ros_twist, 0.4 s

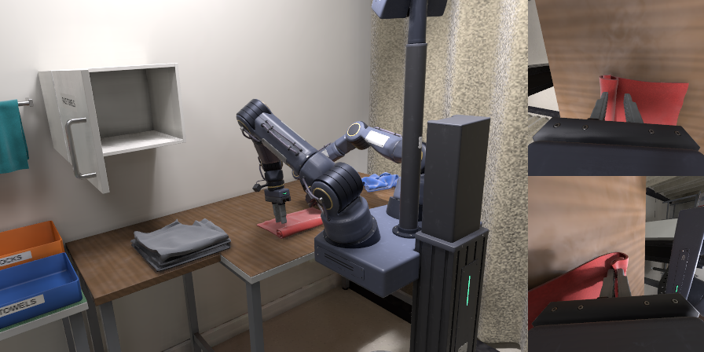R 451 -129 24, -77 3 -64, -64 3 77, 5. L 460 109 61, -19 1 -98, 98 -4 -19, 28. Base. Camera -707 957 665, 80 -53 -28, -57 -82 -6

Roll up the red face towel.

right_twist: {linear: {x: 0.000, y: 0.000, z: 0.000}, angular: {x: 0.00, y: 0.00, z: 0.00}}
right_gripper: {position: 0.007}
left_twist: {linear: {x: -0.071, y: -0.002, z: 0.000}, angular: {x: -0.02, y: -0.61, z: 0.00}}
left_gripper: {position: 0.028}
cmd_vel: {linear: {x: 0.000, y: 0.000}, angular: {z: 0.000}}
